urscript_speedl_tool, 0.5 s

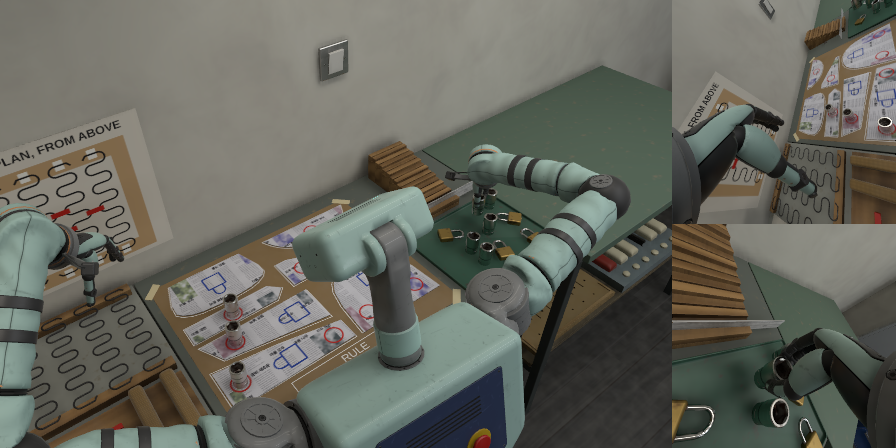R 344 924 1155, 0 100 0, 40 0 91, 26, tips 13 20 104, 18 60 105, 3 58 105. L -399 659 643, 0 100 0, -13 0 -99, 81, tips 13 10 103, 18 -89 104, 3 -90 105. Base. Camera 1800, -2 65 76, 100 3 0

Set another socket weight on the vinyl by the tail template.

speedl(in_tool([0.190, -0.095, -0.072, 0.00, 0.00, -0.25]), a=5) # right
rq_move(221) # right
set_thumb([0.000, 0.007, -0.002]) # right
set_index([0.001, -0.002, -0.001]) # right
set_middle([0.000, -0.002, -0.001]) # right
speedl(in_tool([-0.001, 0.000, 0.000, 0.00, 0.00, 0.00]), a=5) # left
rq_move(0) # left
set_thumb([0.000, 0.000, 0.000]) # left
set_index([0.000, 0.000, 0.000]) # left
set_middle([0.000, 0.000, 0.000]) # left
set_base([0.000, 0.000, 0.000])
